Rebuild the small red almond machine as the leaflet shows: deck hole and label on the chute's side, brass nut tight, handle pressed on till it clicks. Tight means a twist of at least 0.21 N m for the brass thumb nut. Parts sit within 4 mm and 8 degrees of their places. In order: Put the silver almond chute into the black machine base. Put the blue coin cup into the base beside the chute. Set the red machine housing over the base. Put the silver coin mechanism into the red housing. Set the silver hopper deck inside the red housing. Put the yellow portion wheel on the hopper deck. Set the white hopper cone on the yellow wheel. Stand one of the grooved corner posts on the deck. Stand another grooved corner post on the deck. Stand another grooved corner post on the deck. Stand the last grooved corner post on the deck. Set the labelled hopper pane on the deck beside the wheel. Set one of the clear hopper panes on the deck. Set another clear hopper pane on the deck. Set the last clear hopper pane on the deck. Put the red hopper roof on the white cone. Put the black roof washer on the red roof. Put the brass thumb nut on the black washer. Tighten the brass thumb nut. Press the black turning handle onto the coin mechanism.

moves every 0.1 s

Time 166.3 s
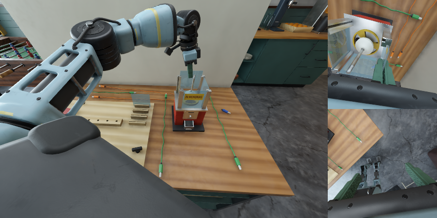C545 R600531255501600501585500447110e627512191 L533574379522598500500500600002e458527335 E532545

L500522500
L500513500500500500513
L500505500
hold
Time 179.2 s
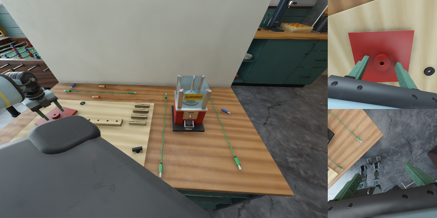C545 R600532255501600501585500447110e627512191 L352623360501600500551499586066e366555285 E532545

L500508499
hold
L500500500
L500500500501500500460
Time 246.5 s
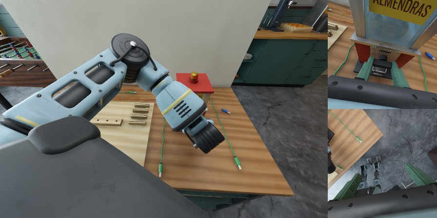C545 R600531255501600501585500447110e627512191 L533606343500557582600500500043e478534331 E532545

L500500512
L500500514
L500499514
hold
hold
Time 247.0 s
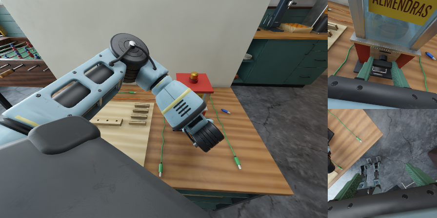C545 R600531255501600501585500447110e627512192 L533606343500558582600500500043e477534331 E532545

L500499510
L500499505
L500499501
L500499497
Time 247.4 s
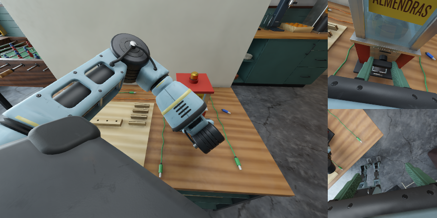C545 R599531255501600501585500447110e626512191 L533606342500557582600500500043e478534330 E532545

L500499496
hold
hold
L500500497500500500517
hold
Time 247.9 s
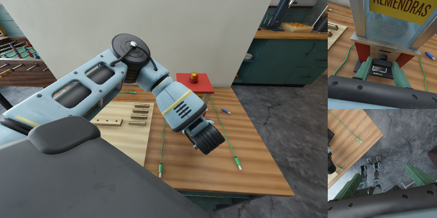C545 R600531255501600501585500447110e626512191 L533606342500557582600500500055e478534330 E532545

L500499498
hold
L500497496
L500491486
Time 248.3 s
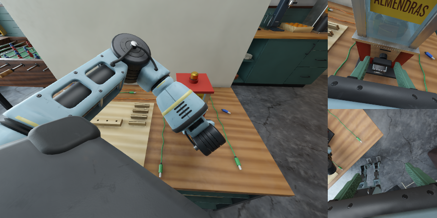C545 R600531255501600501585500447110e626512191 L533605340500557582600499500060e478534330 E532545

L500485478
L500482475
L500481474e511484491
L499482474e514476487
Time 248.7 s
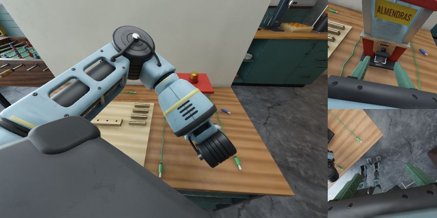C545 R600531255501600501585500447110e627512191 L533598329500557582600499500060e482529327 E532545

L500482475e515476485
L500485478e513480486
L500489484e510483488
L499495493
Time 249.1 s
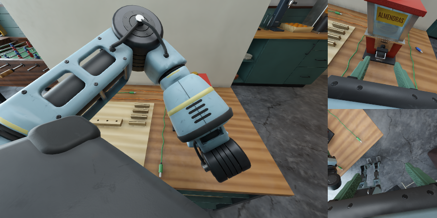C545 R600531255501600501585500447110e627512191 L533592321500557582600499500060e487520322 E532545

hold
hold
hold
hold
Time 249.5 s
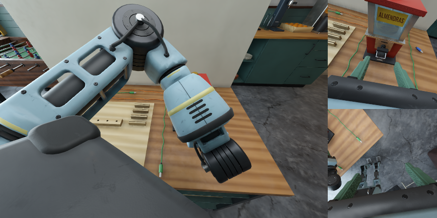C545 R600531255501600501585500447110e627512191 L533592321500557582600499500060e487520321 E532545

hold
hold
hold
hold
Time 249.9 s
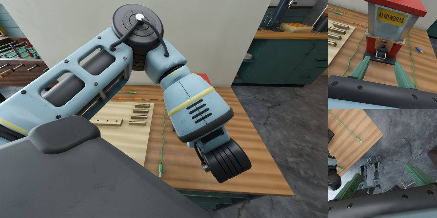C545 R600531255501600501585500447110e627512191 L533592321500557582600499500060e487520321 E532545

hold
